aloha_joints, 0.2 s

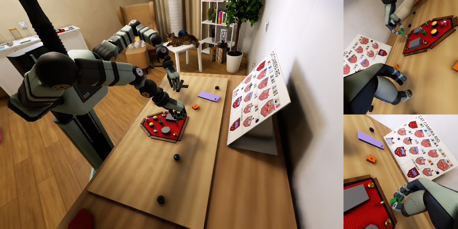R joints 124 5 53 96 40 5 -16, 540 31 95, -1 3 -100, 94 34 0, 10, tips 13 28 104, 20 49 106, 5 51 105, -8 35 50. L joints 150 75 27 124 41 -5 -81, 434 280 85, 1 -2 -100, -78 62 -2, 21, tips 13 -23 104, 20 -56 105, 5 -57 106, -9 -34 55. Torso joints 653. Base. Camera 743 -467 590, -32 68 -66, 94 33 -11
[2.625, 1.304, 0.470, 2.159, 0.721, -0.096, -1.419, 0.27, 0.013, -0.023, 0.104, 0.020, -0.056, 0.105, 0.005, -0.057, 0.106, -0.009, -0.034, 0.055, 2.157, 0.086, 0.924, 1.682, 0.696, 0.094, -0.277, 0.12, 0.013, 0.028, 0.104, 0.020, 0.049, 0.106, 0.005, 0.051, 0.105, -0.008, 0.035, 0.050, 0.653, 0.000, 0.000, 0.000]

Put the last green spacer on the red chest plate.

[2.706, 1.418, 0.394, 1.984, 0.828, -0.254, -1.726, 0.27, 0.013, -0.023, 0.104, 0.020, -0.055, 0.105, 0.005, -0.057, 0.106, -0.009, -0.034, 0.055, 2.157, 0.060, 0.939, 1.709, 0.713, 0.115, -0.233, 0.00, 0.014, 0.030, 0.104, 0.019, 0.047, 0.105, 0.005, 0.049, 0.104, -0.008, 0.035, 0.051, 0.653, 0.000, 0.000, 0.000]
